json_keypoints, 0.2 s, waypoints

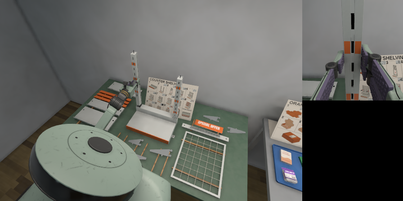R 815 289 1112, 100 1 -1, 1 -100 -1, 30. Base. Camera 58 -198 1796, 64 31 -70, 41 -91 -2
{"arm": {"points": [694.9, 287.8, 1113.9, 814.5, 314.2, 1112.6, 815.2, 264.5, 1112.3]}, "base": [0.0, 0.0, 0.000]}

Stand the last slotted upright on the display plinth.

{"arm": {"points": [699.6, 293.4, 1095.4, 819.4, 313.1, 1095.5, 819.8, 276.2, 1095.3]}, "base": [0.0, 0.2, 0.000]}
